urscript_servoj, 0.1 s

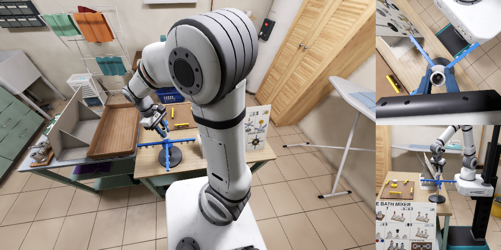R joints -37 14 116 -8 74 -14, 358 191 268, -24 -35 -90, -82 57 0, 24. Torso joints 530. Base. Head -9 51. Camera -1 138 756, 62 -10 -78, -16 -99 0
servoj([-0.6520, 0.2496, 2.0175, -0.1358, 1.2980, -0.2483])
rq_move(199)
set_torso([0.530])
set_base([0.000, 0.000, 0.0000])
set_head([-0.1572, 0.8911])

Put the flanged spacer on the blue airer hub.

servoj([-0.6519, 0.2934, 2.0501, -0.1393, 1.2199, -0.2380])
rq_move(255)
set_head([-0.1550, 0.8907])
